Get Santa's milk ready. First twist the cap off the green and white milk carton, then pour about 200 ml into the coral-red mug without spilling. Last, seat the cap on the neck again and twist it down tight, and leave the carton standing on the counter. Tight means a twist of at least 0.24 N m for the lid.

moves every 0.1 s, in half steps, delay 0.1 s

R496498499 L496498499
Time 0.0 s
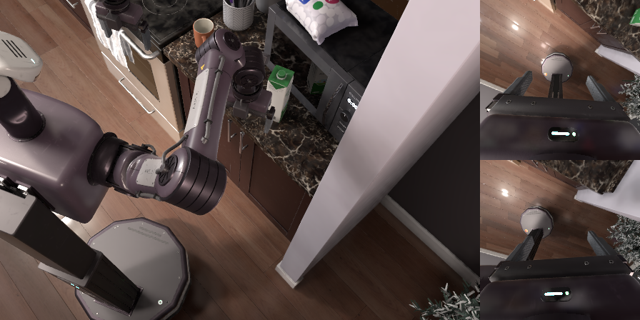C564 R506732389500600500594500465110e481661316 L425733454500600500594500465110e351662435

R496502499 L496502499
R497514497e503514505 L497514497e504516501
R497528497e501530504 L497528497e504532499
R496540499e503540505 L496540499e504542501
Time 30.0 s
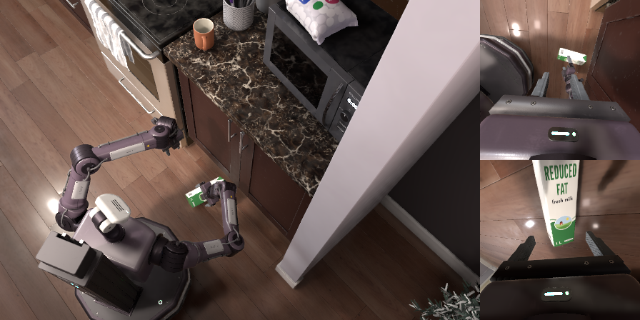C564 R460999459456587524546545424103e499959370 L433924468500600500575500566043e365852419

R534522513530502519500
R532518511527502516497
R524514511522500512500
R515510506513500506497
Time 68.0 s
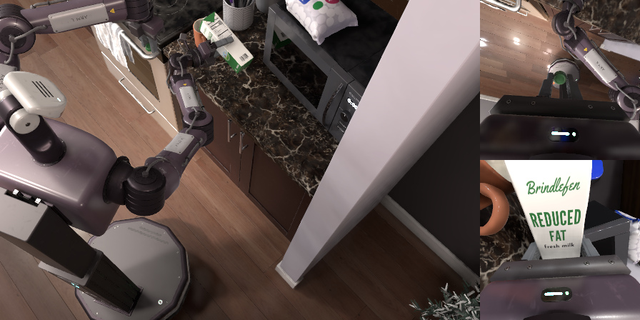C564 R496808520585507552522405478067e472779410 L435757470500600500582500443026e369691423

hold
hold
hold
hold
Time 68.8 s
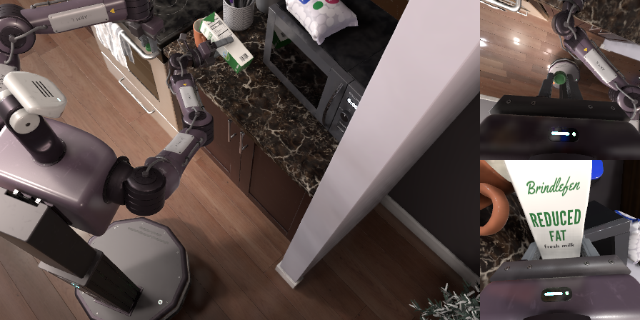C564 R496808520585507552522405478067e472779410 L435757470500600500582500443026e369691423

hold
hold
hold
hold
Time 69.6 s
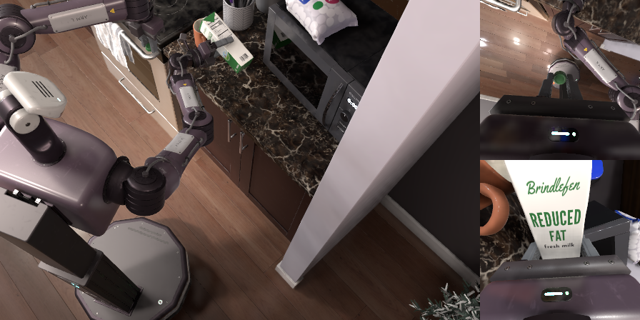C564 R496808520585507552522405478067e472779410 L435757470500600500582500443026e369691423

hold
hold
hold
hold
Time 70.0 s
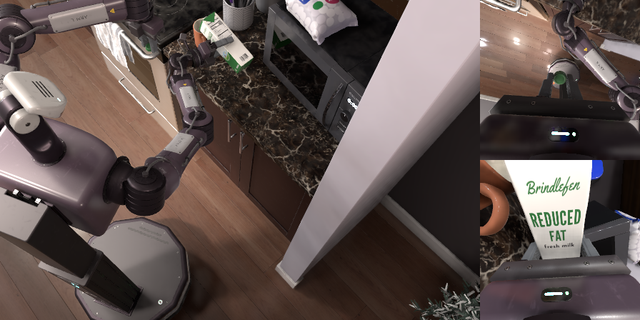C564 R496808520585507552522405478067e472779410 L435757470500600500582500443026e369691423

hold
hold
hold
hold
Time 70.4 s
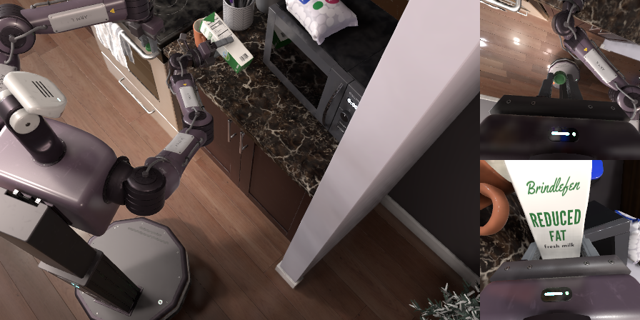C564 R496808520585507552522405478067e472779410 L435757470500600500582500443026e369691423

hold
hold
hold
hold
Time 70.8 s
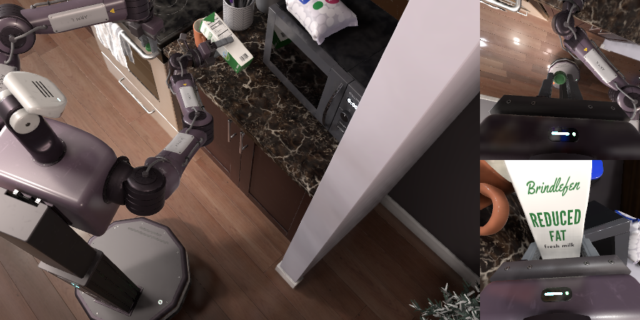C564 R496808520585507552522405478067e472779410 L435757470500600500582500443026e369691423

hold
hold
hold
hold
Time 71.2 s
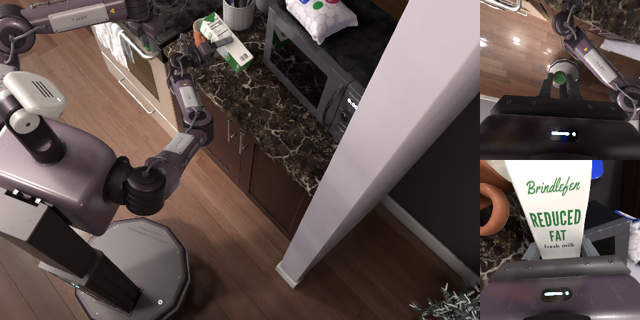C564 R496808520585507552522405478067e472779410 L435757470500600500582500443026e369691423

hold
hold
hold
hold
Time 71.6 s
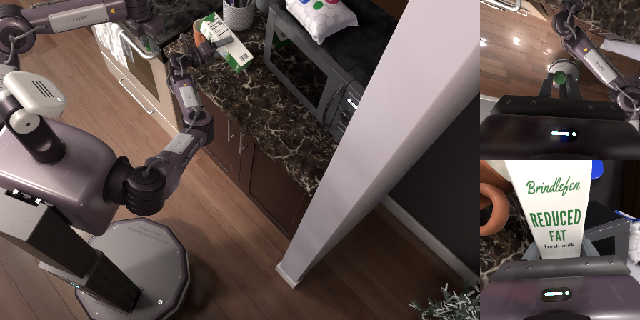C564 R496808520585507552522405478067e472779410 L435757470500600500582500443026e369691423

hold
hold
hold
hold
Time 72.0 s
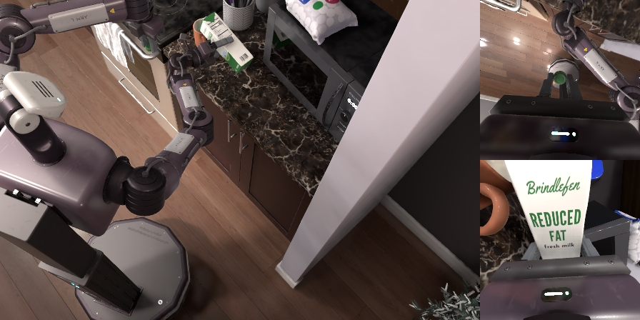C564 R496808520585507552522405478067e472779410 L435757470500600500582500443026e369691423

hold
hold
hold
R499488496495500495500
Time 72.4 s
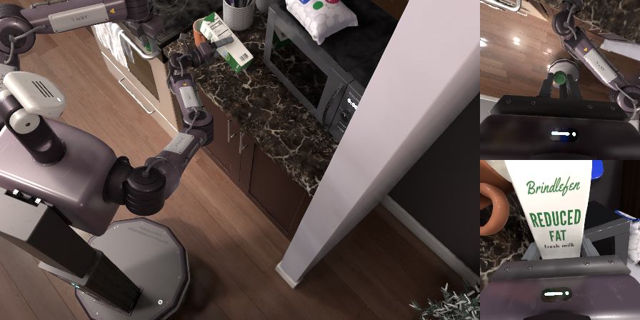C564 R496808520585507552522405478067e472779410 L435757470500600500582500443026e369691423

R500482494489500489500
R500474492484500483500
R500472492482500481500
R502474494484500481500
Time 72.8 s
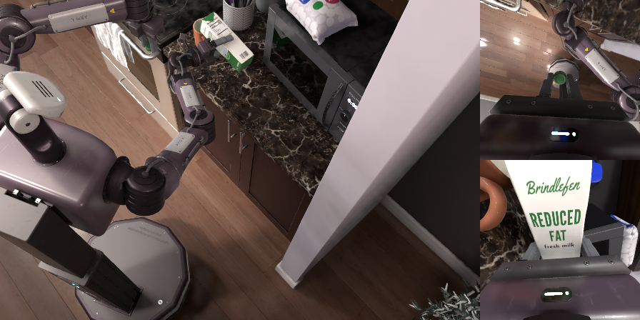C564 R496806520585505552515402486067e473777410 L435757470500600500582500443026e369691423

R499478496488500484500
R497482497492500490500
R497486497495500495500
R497490497
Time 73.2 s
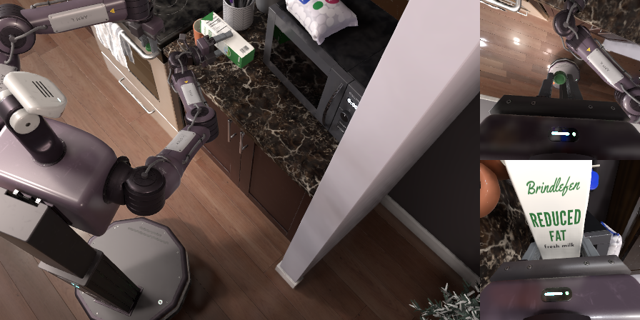C564 R497802519586501552504400496067e475774411 L435757470500600500582500443026e369691423

R497492497501500498500
hold
R497492495501498498500
hold
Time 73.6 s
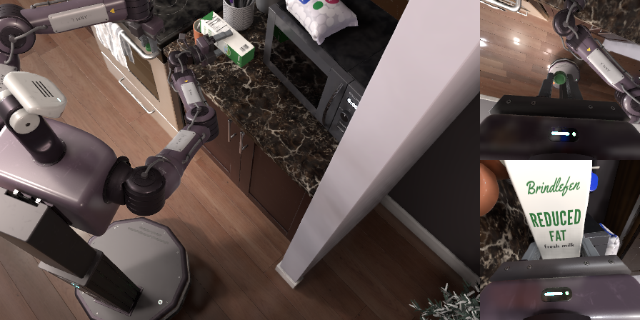C564 R497801519586501551503400497067e475773411 L435757470500600500582500443026e369691423

R497492497501500498500
hold
R497492497499500498500
hold
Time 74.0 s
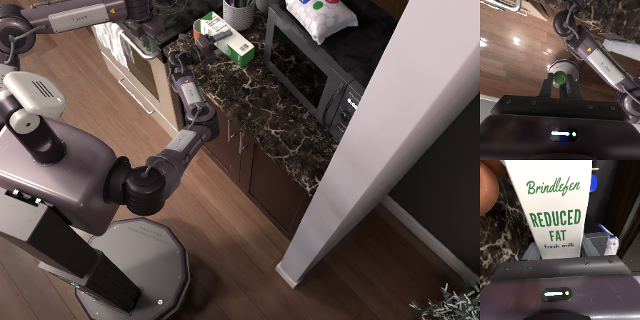C564 R497801519585501552502400498067e475773411 L435757470500600500582500443026e369691423

R499492496
R499492496501500498500
hold
hold
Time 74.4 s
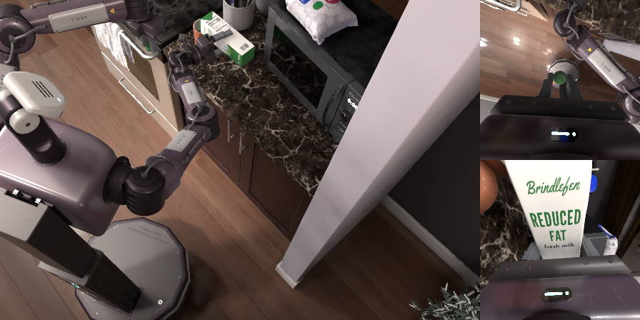C564 R497801519585500552501400499067e476773410 L435757470500600500582500443026e369691423

R497492497499500498500
hold
hold
R497492497
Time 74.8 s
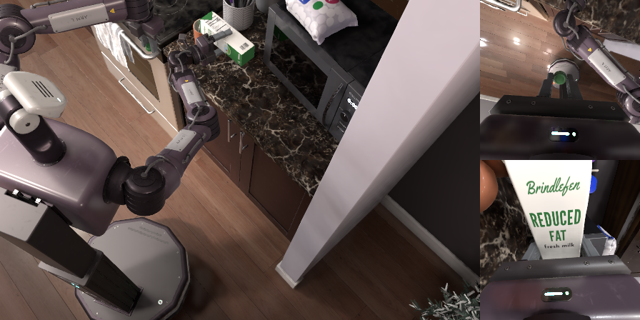C564 R497800519585500552500400500067e476772411 L435757470500600500582500443026e369691423

R497492497501500498500
hold
R497492495499500498500
hold
